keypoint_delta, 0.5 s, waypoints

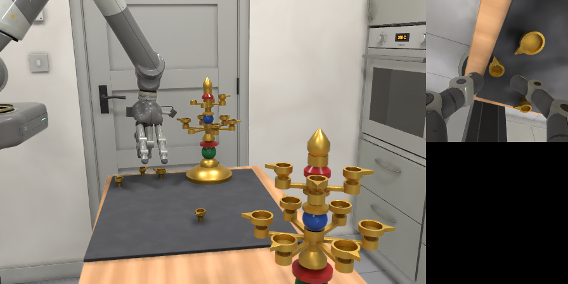R -232 356 1243, -12 99 -6, 42 0 -91, 35, tips 0 -30 175, 30 124 157, 0 28 178, -30 125 157. Base. Camera 438, 0 25 97, 100 2 0

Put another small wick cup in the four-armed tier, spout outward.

R496518498500500504506500497t500500500i500500500m500500500r500500500 B500500500
